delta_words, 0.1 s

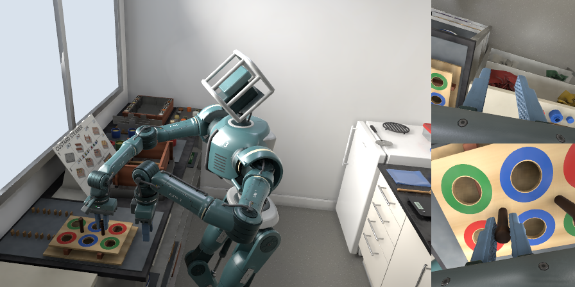R -377 942 1140, 0 100 0, -99 0 11, 17. L -159 751 889, 0 100 0, -4 0 -100, 34. Base. Camera 1838, 3 44 90, 100 -6 0

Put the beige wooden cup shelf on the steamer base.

R up 22 away 1 close 17 B500500500
